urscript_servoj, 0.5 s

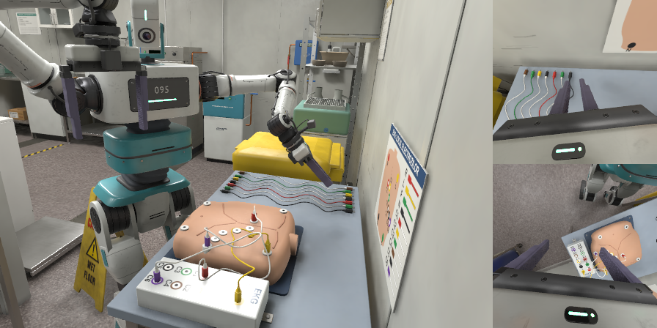R joints -22 136 47 107 135 -90 46, 370 -239 372, 0 0 -100, 0 100 0, 128. L joints 103 62 -123 118 41 -80 -69, 513 409 128, 51 47 -72, 68 -73 0, 25. Torso joints 377. Base. Camera 1048 -482 538, -68 65 -34, 68 73 3
servoj([-0.3808, 2.3821, 0.8255, 1.8729, 2.3574, -1.5774, 0.7965]) # right
rq_move(0) # right
servoj([1.7953, 1.0771, -2.1408, 2.0650, 0.7221, -1.4008, -1.2029]) # left
rq_move(206) # left
set_torso([0.377])
set_base([0.000, 0.000, 0.0000])

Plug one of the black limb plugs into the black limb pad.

servoj([-0.3816, 2.3820, 0.8292, 1.8702, 2.3570, -1.5817, 0.7967]) # right
servoj([1.4979, 1.2122, -2.1761, 2.0138, 0.1421, -1.1842, -1.1157]) # left
set_torso([0.376])
set_base([0.000, 0.000, -0.0003])
